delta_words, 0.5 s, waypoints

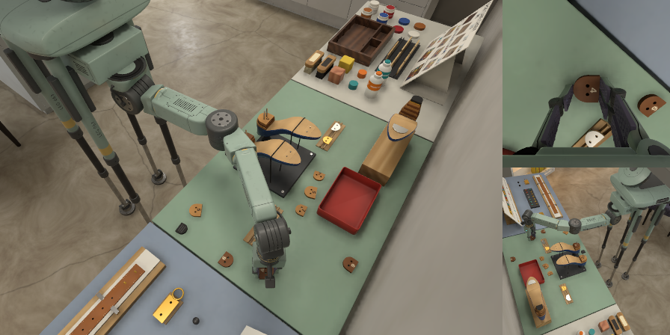R 44 912 284, 0 100 0, -100 0 -1, 43. Base. Camera 1732, 0 82 58, 100 0 0

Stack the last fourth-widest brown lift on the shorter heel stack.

R right 1 up 95 away 81 ccw 30 close 8 B500500500
